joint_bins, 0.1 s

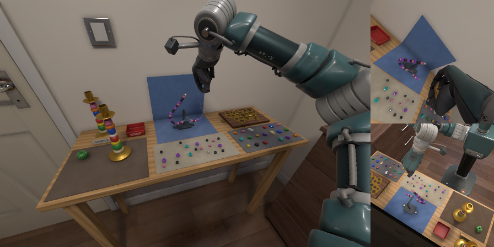R joints 126 49 -93 94 -98 96 -140, 554 -232 230, -5 -21 -98, 100 -5 -4, 1, tips 17 35 106, 19 57 108, 6 44 65, -10 42 57, -22 41 52. Torso joints 443. Base. Head -18 33. Camera 137 -31 402, 79 -25 -55, -30 -95 0

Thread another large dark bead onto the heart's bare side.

123 121 129 110 129 121 104 0 128 128 128 128 128 128 128 128 128 128 128 128 128 128 128 128 128 128 128 128 128
